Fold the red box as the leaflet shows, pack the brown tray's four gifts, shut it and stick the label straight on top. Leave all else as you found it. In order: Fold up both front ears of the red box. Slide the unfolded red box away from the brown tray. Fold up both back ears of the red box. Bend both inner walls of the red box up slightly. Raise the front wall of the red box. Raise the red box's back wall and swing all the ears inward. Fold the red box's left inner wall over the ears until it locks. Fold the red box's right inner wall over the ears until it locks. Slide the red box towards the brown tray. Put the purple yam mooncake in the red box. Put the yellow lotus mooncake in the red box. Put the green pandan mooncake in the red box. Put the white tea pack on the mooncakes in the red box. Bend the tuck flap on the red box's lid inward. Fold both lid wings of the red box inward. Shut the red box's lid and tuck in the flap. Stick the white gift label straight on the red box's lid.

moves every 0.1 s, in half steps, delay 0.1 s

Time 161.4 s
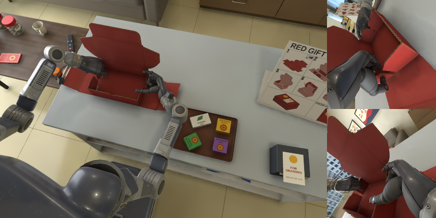C567 R467719376405512528528500596059t518497624i516599625m506543574r490541564l479539559e479713265 L413729395509594533403500524018t517478606i518433606m506457567r490458559l478459553e345701326

Rt493499500i498499501 L501490498t499505500m500500505l500500503
Rt493501500 L497474492t501496498r499499504l500500503
Rt496504500i498493501 L489438479r500500502
Rt498510501i499487502m500500498r500500498l500500498 L475422476498496499500
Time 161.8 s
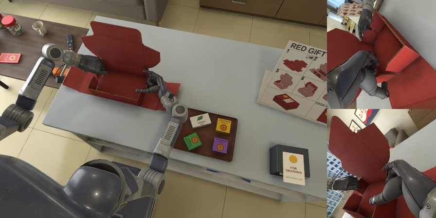C567 R467719376405512528528500596061t517496625i516601625m506543574r490541566l479539560e479713265 L413725394509594533403501524032t516486608i516422608m506457574r490459564l478460558e345701327

Rt498515501i499482502m500500497r500500497 L456438485494488498500r500501501l501500501
Rt498513501m500500497l501500497 L443466498491482495500
Rt498505500i499495500m500500497r500500497 L442490506486476491500
Rt498498500i499502500m500500497r500500497l501501497 L446502512485470490500l500501501
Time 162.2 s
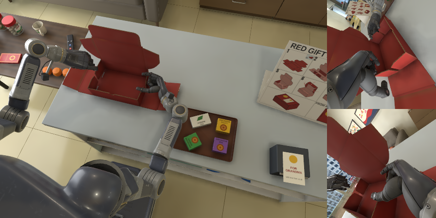C567 R467719376405512528528500596040t518509626i516585627m506543571r490540563l479539557e479713265 L403713392509595530401505514031t516485608i516422608m506457574r490460566l479460559e341701326

Rt497494499i499505499m500500497r500500497 L447504514485468490500
Rt496494499i499505499m500500497l500500498 L447506514485470488500
Rt496494499i499504499m500501499r499501499l499500499 L445506515485470488500
Ri499503500m500500501r499501501l500500501 L440512518486470486500
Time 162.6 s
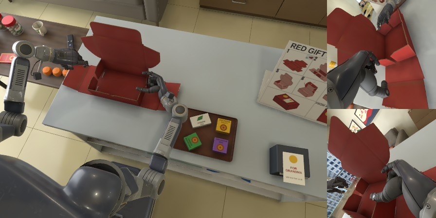C567 R467719376405512528528500596047t520505625i516591626m506543567r490540560l479540554e479713265 L392715395512597520401514490031t516485608i516422608m506457574r490460566l478461559e339703321

Rt495495500m500500502r500500502 L435522520489470483500
Ri499501500m500500503r500500503l501500502 L433534524491472479500
Rl500500502 L432548526491474477500
Rt494499500i498499500m500500502r500500502 L437554525495476479500
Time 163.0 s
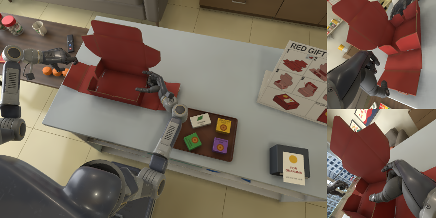C567 R467719376405512528528500596053t521501625i517595626m506544570r490541563l479540556e479713265 L376722400523596515410527465031t516485608i516422608m506457574r490460566l478461559e337706315

Rt494503500i498494501m499500500r500499500 L447548521498480484500e493506485
Rt495505500i499493501m500500498r500500498l500500498 L465532512498486489500
Rt495506500i499492501m500500497r500500497 L485516505
Rt495503500i499495500m500500497r500500497l501501498
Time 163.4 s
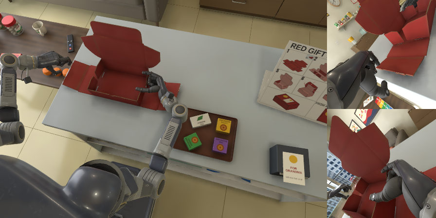C567 R467719376405512528528500596047t520505626i517590627m506544569r490541561l478540556e479713265 L368730404531594516417535455031t516485608i516422608m506457574r490460566l478461559e336707313

Rt495499500i498499500m500500497r500501497l501501498
Rt495497499i498502499
Rt495496499i498503499m501500500r500501500 L501498498
Rt495496499i499503499m500500502r500500502l500499501
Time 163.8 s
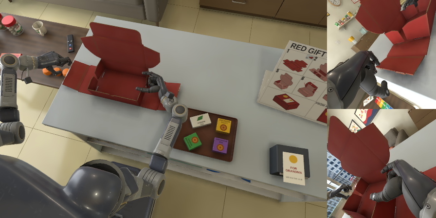C567 R467719376405512528528500596048t520504625i516592626m506544566r490541559l479541554e479713265 L368730404530594516417534455031t516485608i516422608m506457574r490460566l478461559e336707313

Rt495496500m500500503r500500503l500499502 L499496497
Rt495496500i499501500m500500503r500499503l500499503
Rm500500503
Rt494497499i498500500r500500502
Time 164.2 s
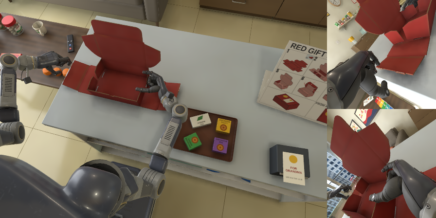C567 R467719376405512528528500596053t521501625i517595626m507544570r490541562l478540556e479713265 L368729403530594516417534455031t516485608i516422608m506457574r490460566l478461559e336707313

Rt494499499m500500502l500500501
Rt494500499i498498500m500500501 L503496497t500497499i500503499
Rt494499500 L518480492502506505500t501490499i500505500
Ri498499500m500500499 L536462484502512511500t501496499
Rt494498500 L554444476504518519500t501496499i501505500
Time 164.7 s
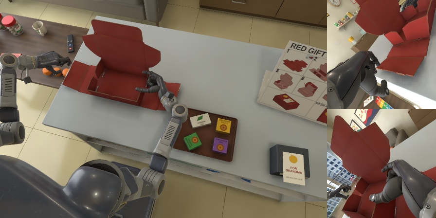C567 R467719376405512528528500596052t521501625i517594626m506544572r490541564l478540557e479713265 L369728403529594516416533457026t516481607i516424608m506457574r490460566l478461559e336707313

Rm499500500 L567434470507524522500i501505500
Ri499500500m500500501 L569440471509528523500t500498500
Ri499499500 L568456474509530521500
L559470480510530519500t500501500i500501499
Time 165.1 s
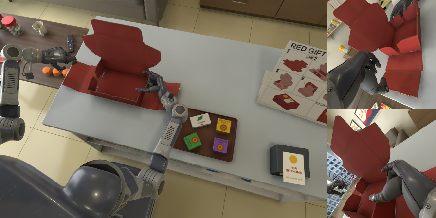C567 R467719376405512528528500596053t521501625i517595626m506544572r490541564l478540557e479713265 L384714397516597517405520476018t517477606i517431608m506457574r490460566l478461559e337704320

Rt494500499i498498500 L549482484511530515500t500498499i500504498m500500499r500500499l501500499
Rm500500499 L540488485512530513500t500501500i500501500m500500501r500500501l501500500
Rt494499499 L535490488515532512500t500498500i500502500m500500499r500500499l500500499
Rt494498500i498500500 L537492488515532510500i499498501m500500501r500500501l500500501
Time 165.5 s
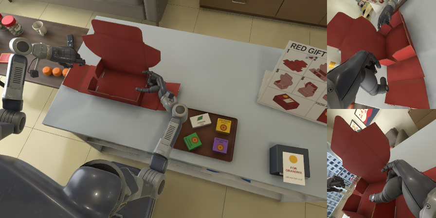C567 R467719376405512528528500596052t521502625i517595626m506544571r490541564l478540557e479713265 L394711394509597523400509500017t517477606i517433607m506457574r490460566l479461559e338700325

Rt494497500m500500501 L544494487516530508500i500498500e503486520
L564498488514524508500
L580506492511518506500
Rr500499501l501500501 L564538505506510502500
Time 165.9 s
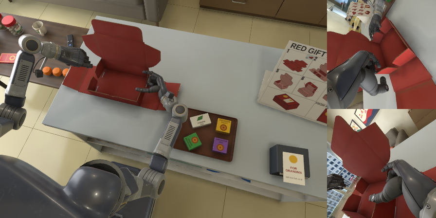C567 R467719376405512528528500596054t521501625i517596626m506544572r490541564l478540557e479713265 L403710392508595531402502519016t517475606i517431607m506457574r490460567l479461560e340698328

L535568522
L512574524500500500500
Rt494499500 L502558516
Ri498498500l500500499 L500532506
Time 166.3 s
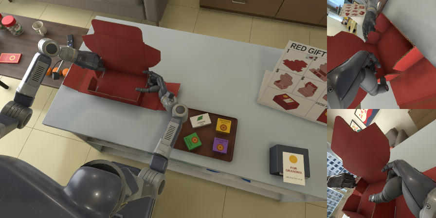C567 R467719376405512528528500596054t521500625i516596626m506544572r490540565l479540558e479713265 L413723396508594533403500524016t517475606i517431607m506457575r490460567l479461560e345699329

Rt494501499r500501499 L500510500
Rt495503500i499495501m500500499r500501498
Rm500500497r500500498l500500498
Rt494500500i498497500r500500498
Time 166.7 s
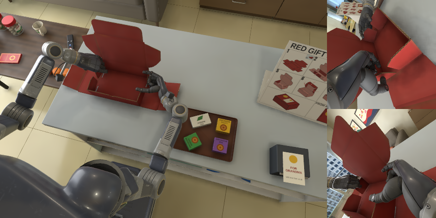C567 R467719376405512528528500596051t521502625i517594626m506544571r490541563l479540557e479713265 L413726396508594533403500524016t517475606i517431607m506457575r490460567l479461560e345700328

Rt494498500i498500500
Rt494497499i498501499m500500501 Lt500497500i500503500
Rr499500501l500500501 Lt500495500i500505500
hold
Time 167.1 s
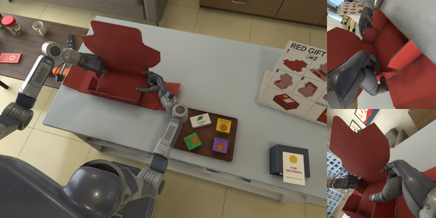C567 R467719376405512528528500596052t521502625i517594626m506544569r491541562l479540556e479713265 L413726396508594533403500524015t517474606i517432607m506457575r490460567l479461560e345700328

Rm500500501 Lt501498500i501505500
Ri498500500r500500501 Lt501499500i501505500
Rt494498500m500500501l501500501 Lt500499500i500505500
Rm500500501r500500501 Lt500497500i500505500
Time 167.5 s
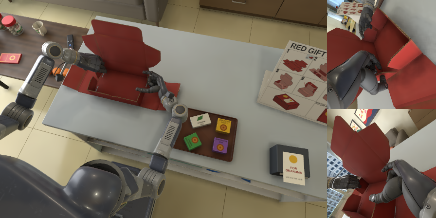C567 R467719376405512528528500596053t521501625i517595625m506544571r490540563l478540557e479713265 L413726396508594533403500524007t518470606i518439608m506457575r490460567l479461560e345700328

Rt494498500m500500501r500500501 Lt500496500i500505500
Rm500500501 Lt500496500i501505500
Rt494498499i498500500r500500501 Lt500497500i501505500
Rm500500501l500499501 Lt500502500i501505500
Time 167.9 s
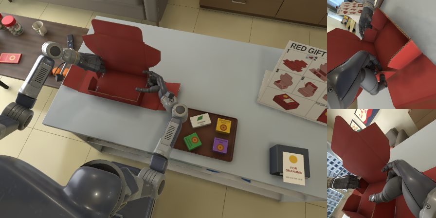C567 R467719376405512528528500596054t521500625i516595625m506544572r490540564l479540558e479713265 L413726396508594533403500524001t517466607i519445608m506457575r490460567l479461560e345700328

Lt500500499i500501499m500500499r500500499
Lt501494497i501504497m500500497r500500498l500500498
Lt502486493i502510493m500500497r500500497
Lt502483491i502513491m500500497r500500497l501500497
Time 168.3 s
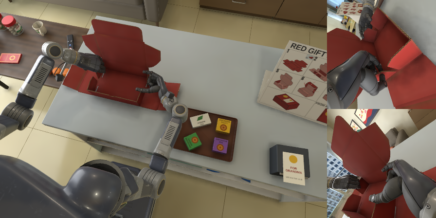C567 R467719376405512528528500596054t521500625i516596626m506544573r490540565l479539559e479713265 L413726396508594533403500524000t518465606i520449606m506456573r490460565l479461559e345700328

Lm500500497r500500497
Lt502483491i503513492m500500497r500500497l501499497
Lt502484491m500500497r500500497
L501502498m500500497r500500497l500500498
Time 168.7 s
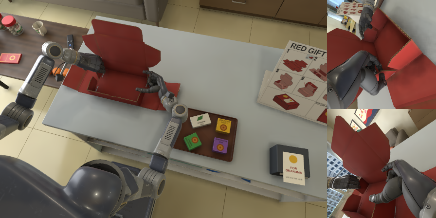C567 R467719376405512528528500596054t521500625i516596626m506544573r490540565l479539559e479713265 L413725396508594533403500524000t518463606i520449606m506456569r490460561l479460555e345700328

L502512494m500500497r500499497l500500498
L502522490500500500500
L501532492m500500497r500499498l500499498
L499534497
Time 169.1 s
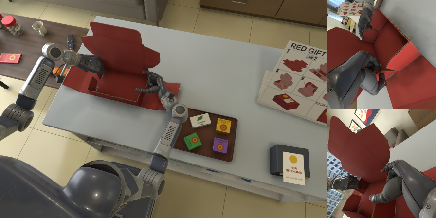C567 R467719376405512528528501596053t521500625i515595626m506544573r490540565l479539559e479713265 L413727395509594533403500524000t518463606i519449606m506456566r490459558l479460553e345701327

L498526499
L498526499m500499498r499499499l500499499
hold
hold
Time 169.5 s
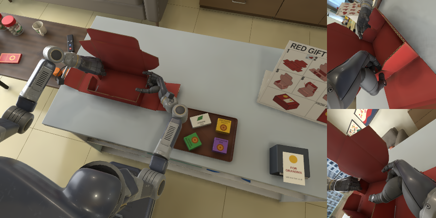C567 R467719376405512528528501596053t522500625i515595626m506544573r490540565l479539559e479713265 L413729395509594534403501524000t517464605i519449606m507455563r490459557l478459551e345702326

R493506495498498499500 Lr500498499
R490502492496498499500
R489490494
R493474495
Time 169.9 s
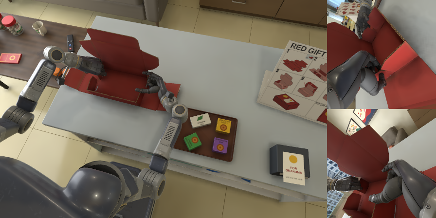C567 R466718375405513527528503596054t521500625i515596626m506544573r490540565l479539559e479713264 L413729395509594534403501524000t517464605i519449606m507455562r490457556l478458551e345702326

R495442492t495498500i500501500m500500502r500500501l500500501
R493420485503498499500
R488422476506492489500m500500501r500500501
R481438471508486479500
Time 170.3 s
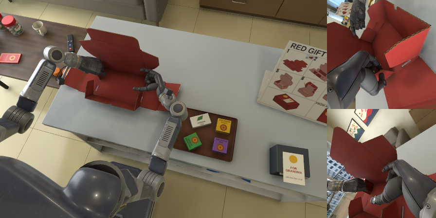C567 R465708373404513527527502596057t515497624i515596625m506543574r490540565l478539559e479713263 L413729395509594534403501524000t517464605i519449606m507455562r490457556l478458551e345702326

R480458473509484476500
R480474475511484476500
R484486481510484480500
R488494487506488483500
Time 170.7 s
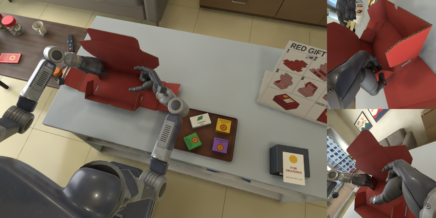C567 R461698366406529517515491598057t515497624i515597625m506544575r490540566l478539560e481712264 L413729395509594534403501524000t517464605i519449606m507455562r490457556l478458551e345702326

R492498493504494491500
hold
hold
hold
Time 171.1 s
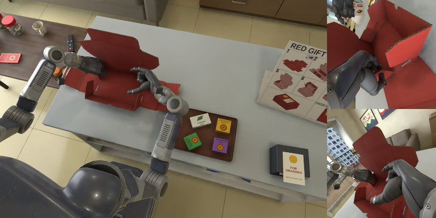C567 R459698365407534514510488599057t515497624i515597625m506544575r490540566l478539560e482712264 L413729395509594534403501524000t517464605i519449606m507455562r490457556l478458551e345702326

hold
hold
R501500503
hold
R499500502
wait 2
R497506490501508503500
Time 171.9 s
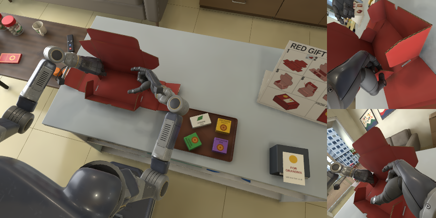C567 R460698365407534514510488599057t515497624i515597625m506544575r490540566l478539560e482712264 L413729395509594534403501524000t517464605i519449606m507455562r490457556l478458551e345702326

R497514480503514508500t500505501i500495501m500500499l501500499
R500530466508516518500t500502500i500498500m499500500l501500500
R503546458512516524500t500505501i500496501m500500499
R505556465511512521500t501510501i501491501m500500497r500500497l500501498
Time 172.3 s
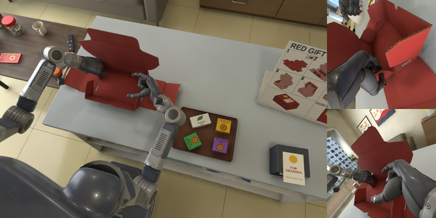C567 R460703359406522526523484596053t515500625i515593626m506544574r490540566l479539559e466716255 L413729395509594534403501524000t517464605i519449606m507455562r490457556l478458551e345702326

R508560479507508515500t501500500i500499500m501500500r501500500l500501500
R509552504503504510500t500503500i500497500m500500499r500500499l500500499
R508538524499500504500t500493499i500507499m500500502r500500502l500500501
R508520540493498502500
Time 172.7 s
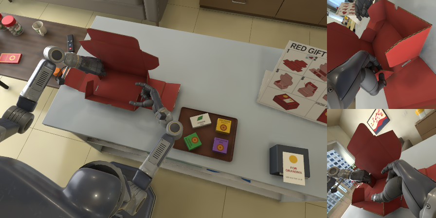C567 R462714359406513530528483595048t515504625i515590626m506544573r490540565l479539559e463717254 L413729395509594534403501524000t517464605i519449606m507455562r490457556l478458551e345702326

R512508547490500503500l500500501
R514508548490502503500e553490524
R513514545489502502500t498500500
R510522536485500505500
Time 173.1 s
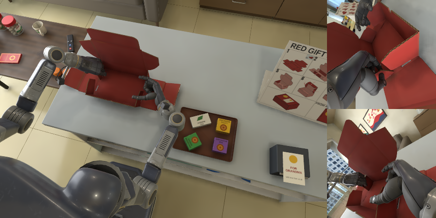C567 R464716368405513529528490595056t518498625i515595626m506544574r490540566l478539559e471715258 L413729395509594534403501524000t517464605i519449606m507455562r490457556l478458551e345702326

R505526526485500507500t496502500
R502526518490500505500t494502499
R499524513493500502500t492501499
R498526512496500500500t489500499
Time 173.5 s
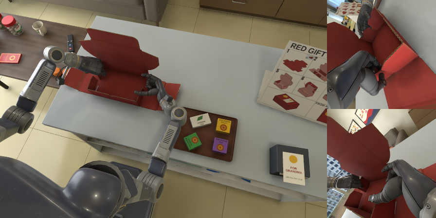C567 R466720373405512528528501596053t522500624i516594626m506543574r490540566l478539560e479713263 L413729395509594534403501524000t517464605i519449606m507455562r490457556l478458551e345702326

R496528509t488499499i499501499
R495526507498500499500t486498499
Rt485497499i497506499
Rt484496498i495508498
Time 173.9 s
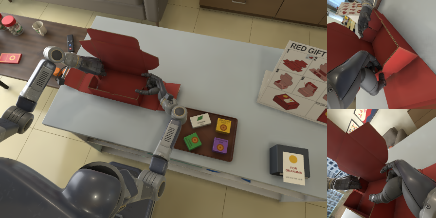C567 R466720375405512528529501596049t522502625i519589627m506543573r490540566l478539560e480713264 L413729395509594534403501524000t517464605i519449606m507455562r490457556l478458551e345701326

Rt483496498i494509498
Rt481495498i493509497m499501502 Lt502488494i502510494
Rt480494498i492510497 L500518500t501496498i501504498
Rt480494497 L500514500t500501500i500499500
Rt480494496i493510497 L500510500t500503501i499498500
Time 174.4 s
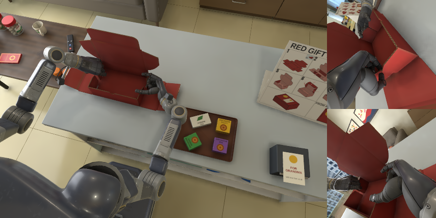C567 R466720375405512528528501596051t519501625i518592626m506544574r490540566l478539560e480713264 L413729395509594534403500524000t517464604i520449606m507454561r490457556l478458551e345701326

Rt479494496i492510497 L500506500t500504501i499496500
Ri492510496 L500502500t500505500i499496500
Rt479492495i491509496m501500501 L502498501t500511501i498485501m500501505r500502503l501502502
L502494501t498521504i497478501m500502510r500501503l501503503
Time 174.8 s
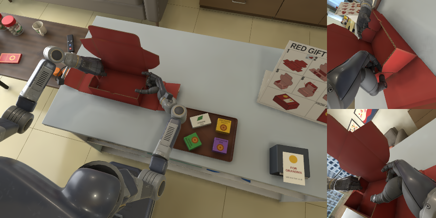C567 R466720375405512528528501596053t516501625i517595625m505544575r490540566l478539560e480713264 L413729394508594533403500524005t516469605i519444606m507455562r490457556l478458551e345702326

Rt480492495i490506497 L502492501t498515505i497480501r500502506l500502505
Rt481492495m500499500 L502492501t499508502m500500507r500501504
Rt482492496i490503498 L501486498t500500498l500500502
Rt482492495i490502498 L496452488500502500500r500500502l501500502
